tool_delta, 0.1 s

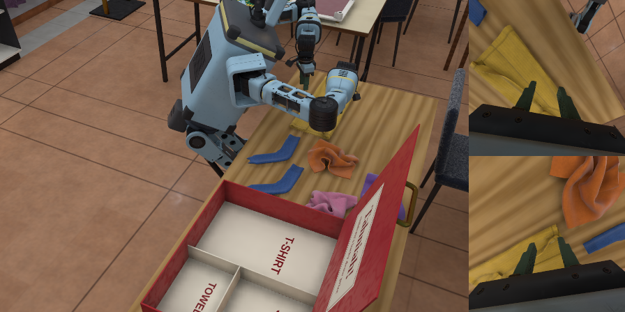R 432 1127 1510, 0 100 1, -70 1 -71, 43. L 318 1124 1725, 4 100 -2, -21 3 98, 42. Base. Camera 2056, 0 67 74, 100 0 0

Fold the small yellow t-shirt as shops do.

R500500508500500494500 L511484508501500513500 B500500500
